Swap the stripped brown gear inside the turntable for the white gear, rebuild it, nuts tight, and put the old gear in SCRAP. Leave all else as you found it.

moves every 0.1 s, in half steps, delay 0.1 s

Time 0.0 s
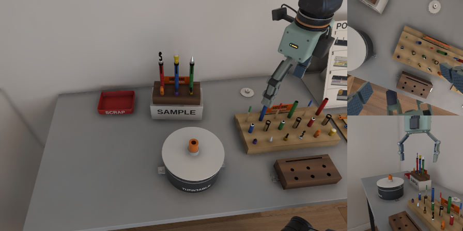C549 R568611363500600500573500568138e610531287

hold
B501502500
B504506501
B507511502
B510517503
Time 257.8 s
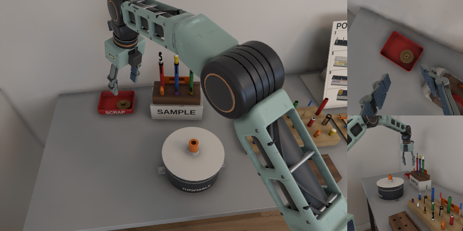C549 R459636402481597518569500572070e522562318

hold
hold
hold
hold
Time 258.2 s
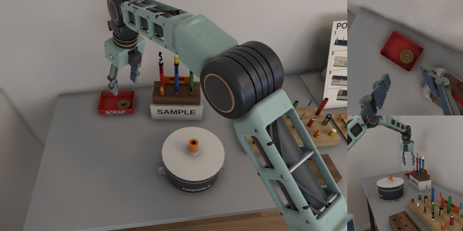C549 R459636402481597518569500572070e522562318

hold
hold
hold
hold
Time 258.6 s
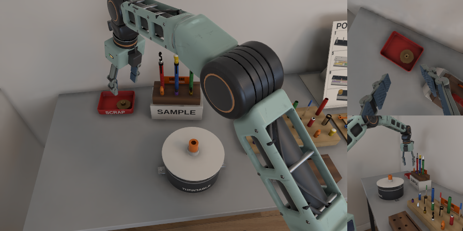C549 R459636402481597518569500572070e522563318

done
